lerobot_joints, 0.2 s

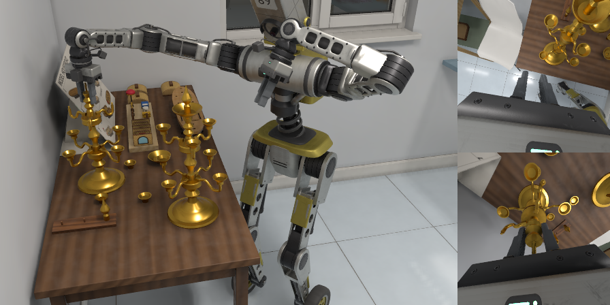R joints 114 61 -103 59 -84 103 165, 480 -502 1114, 0 0 -100, -22 98 0, 32. L joints 124 45 -78 129 -74 89 47, 337 97 1208, 44 -19 -88, -63 -77 -15, 24. Torso joints 441. Base. Camera 1382 758 1743, -70 -52 -50, -59 81 -1
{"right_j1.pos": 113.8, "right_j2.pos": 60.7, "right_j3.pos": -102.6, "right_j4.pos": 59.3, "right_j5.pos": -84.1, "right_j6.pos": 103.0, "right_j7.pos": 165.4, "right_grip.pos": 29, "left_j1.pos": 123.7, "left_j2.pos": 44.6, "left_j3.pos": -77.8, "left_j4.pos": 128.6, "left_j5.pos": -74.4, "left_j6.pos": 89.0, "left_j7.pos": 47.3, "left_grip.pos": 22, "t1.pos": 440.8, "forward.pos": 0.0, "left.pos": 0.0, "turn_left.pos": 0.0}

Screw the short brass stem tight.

{"right_j1.pos": 113.2, "right_j2.pos": 61.0, "right_j3.pos": -101.5, "right_j4.pos": 59.9, "right_j5.pos": -84.9, "right_j6.pos": 102.9, "right_j7.pos": 143.3, "right_grip.pos": 38, "left_j1.pos": 123.8, "left_j2.pos": 44.6, "left_j3.pos": -77.8, "left_j4.pos": 128.6, "left_j5.pos": -74.4, "left_j6.pos": 89.0, "left_j7.pos": 47.3, "left_grip.pos": 22, "t1.pos": 440.7, "forward.pos": 0.0, "left.pos": 0.0, "turn_left.pos": 0.0}
